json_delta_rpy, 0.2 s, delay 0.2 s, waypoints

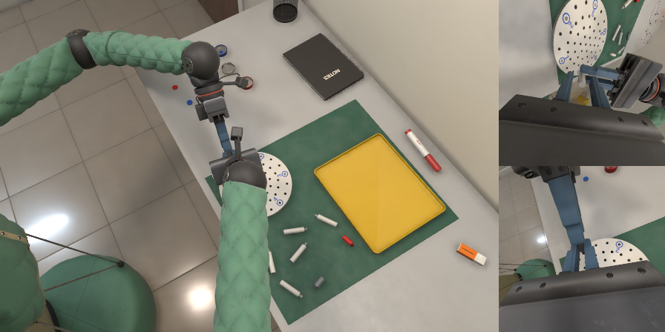R 737 -57 80, 13 69 -71, 98 -19 0, 11. L 741 -32 96, -14 -69 -71, -13 -69 71, 31. Camera 597 -501 934, 18 41 -89, 87 -49 -6

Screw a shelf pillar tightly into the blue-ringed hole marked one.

{"right": {"position": {"x": 0.9, "y": 0.9, "z": 0.7}, "grip": 0.00}, "left": {"position": {"x": 0.2, "y": 0.4, "z": -0.1}, "rotation": {"roll": 0.0, "pitch": 0.0, "yaw": 0.1}}}
